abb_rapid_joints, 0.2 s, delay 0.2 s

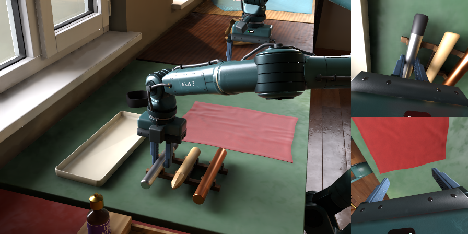R joints 105 33 -98 104 102 -87 -19, 434 -107 953, 0 -1 -100, 100 -1 0, 110. L joints 95 35 -118 66 105 -69 -64, 574 279 807, 0 0 -100, -100 2 0, 24. Torso joints 329. Base. Camera 279 1093 1380, 27 -85 -46, -95 -32 2
T_ROB_R: MoveAbsJ [104.9,32.8,-98.0,103.9,102.0,-87.5,-19.5], vmax, fine, tool0;
T_ROB_R: g_MoveTo 110.0;
T_ROB_L: MoveAbsJ [95.0,34.6,-118.3,65.7,104.9,-68.9,-64.1], vmax, fine, tool0;
T_ROB_L: g_MoveTo 24.2;
Set_torso [329.4];
Set_base [0.0,0.0,0.0];

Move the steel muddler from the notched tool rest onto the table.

T_ROB_L: MoveAbsJ [97.4,35.3,-117.4,67.6,104.9,-71.3,-63.1], vmax, fine, tool0;
T_ROB_L: g_MoveTo 18.3;
